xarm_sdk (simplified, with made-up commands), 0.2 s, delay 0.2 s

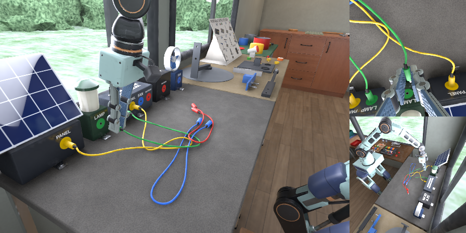R 605 259 75, 22 1 -98, -8 100 0, 12. Base. Camera 261 608 338, 42 -79 -46, -87 -48 3
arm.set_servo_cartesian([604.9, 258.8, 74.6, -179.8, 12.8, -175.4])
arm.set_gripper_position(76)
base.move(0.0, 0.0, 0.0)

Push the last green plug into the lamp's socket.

arm.set_servo_cartesian([623.2, 257.6, 60.4, -179.5, 13.3, -179.2])
arm.set_gripper_position(38)
